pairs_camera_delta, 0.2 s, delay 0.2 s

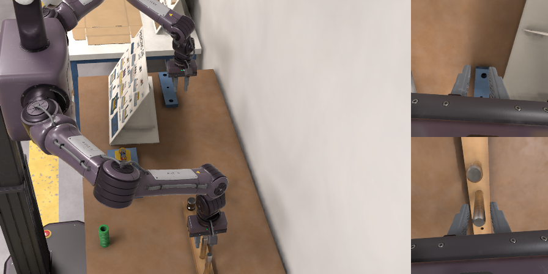R -4 323 1515, -8 71 70, -97 9 -21, 34. L -99 -195 1964, -9 71 70, -98 8 -20, 29. Base. Camera 1401, 8 -71 -70

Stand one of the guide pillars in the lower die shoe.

R: position x=+1 y=+0 z=+0 rotation rx=+0.0 ry=+0.1 rz=-0.1 grip=-34 | L: position x=+0 y=+0 z=+0 rotation rx=-0.1 ry=+0.0 rz=+0.0 | base forward=+0 left=+0 turn_left=+0.0
